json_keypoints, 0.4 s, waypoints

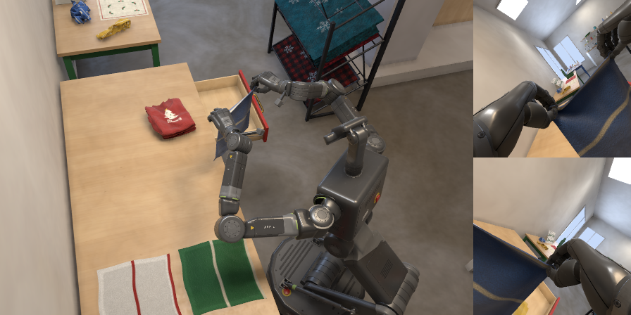R 596 -116 1132, 59 0 -81, 81 -1 59, 0, tips 16 44 122, 22 56 125, 4 53 124, -13 51 122, -27 53 110. L 597 123 1132, 57 -30 -77, -68 36 -64, 0, tips 15 -46 121, 20 -59 125, 4 -58 124, -12 -54 122, -28 -55 109. Base. Camera -104 1069 2383, 33 -52 -78, -80 -60 6
{"right": {"points": [525.7, -115.5, 1229.7, 587.8, -115.7, 1126.5, 604.0, -115.8, 1138.2], "thumb": [15.8, 43.6, 121.9], "index": [21.7, 56.0, 124.9], "middle": [3.8, 53.2, 123.7], "ring": [-12.9, 50.8, 121.7], "little": [-27.3, 52.8, 109.5]}, "left": {"points": [529.4, 159.3, 1223.5, 590.7, 126.6, 1125.1, 604.2, 119.4, 1138.0], "thumb": [15.4, -46.3, 121.5], "index": [20.3, -58.9, 125.5], "middle": [4.3, -57.6, 124.2], "ring": [-12.3, -53.6, 121.7], "little": [-28.0, -55.2, 109.4]}, "base": [0.0, 0.0, 0.000]}

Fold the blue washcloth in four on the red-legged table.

{"right": {"points": [500.1, -75.5, 1229.1, 562.1, -76.2, 1125.8, 578.3, -76.5, 1137.5], "thumb": [16.8, 56.9, 116.1], "index": [20.5, 46.0, 120.7], "middle": [4.1, 51.1, 122.4], "ring": [-12.9, 51.2, 121.7], "little": [-27.4, 53.2, 109.5]}, "left": {"points": [519.9, 198.3, 1223.3, 579.5, 163.5, 1124.6, 593.0, 156.1, 1137.4], "thumb": [17.3, -59.1, 115.6], "index": [19.8, -46.3, 120.7], "middle": [4.0, -55.6, 123.4], "ring": [-12.4, -53.6, 121.7], "little": [-27.9, -55.2, 109.4]}, "base": [0.0, 0.1, 0.000]}
